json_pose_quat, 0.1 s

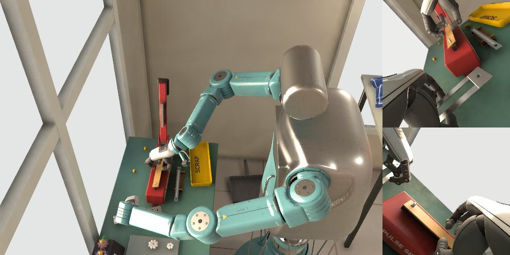R 547 -97 869, 9 -1 -100, 100 0 9, 11, tips 17 28 106, 18 63 107, 6 44 69. L 599 92 813, -6 -4 -100, -33 94 -2, 18, tips 17 -24 106, 17 -69 108, 6 -45 63. Base. Camera 309 914 2119, 8 -71 -70, -99 -11 0
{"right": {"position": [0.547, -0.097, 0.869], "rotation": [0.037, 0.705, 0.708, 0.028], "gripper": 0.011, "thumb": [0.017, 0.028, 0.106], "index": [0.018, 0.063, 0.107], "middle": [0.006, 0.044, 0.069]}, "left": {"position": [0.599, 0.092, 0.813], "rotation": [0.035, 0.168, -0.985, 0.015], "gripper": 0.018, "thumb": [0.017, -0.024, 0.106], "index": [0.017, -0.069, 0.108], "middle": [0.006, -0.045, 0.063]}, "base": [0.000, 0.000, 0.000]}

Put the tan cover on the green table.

{"right": {"position": [0.547, -0.097, 0.863], "rotation": [0.032, 0.704, 0.709, 0.030], "gripper": 0.020, "thumb": [0.016, 0.022, 0.108], "index": [0.016, 0.071, 0.108], "middle": [0.006, 0.043, 0.074]}, "left": {"rotation": [0.035, 0.169, -0.985, 0.015], "gripper": 0.003, "thumb": [0.017, -0.030, 0.104], "index": [0.018, -0.061, 0.105]}, "base": [0.000, 0.000, -0.001]}
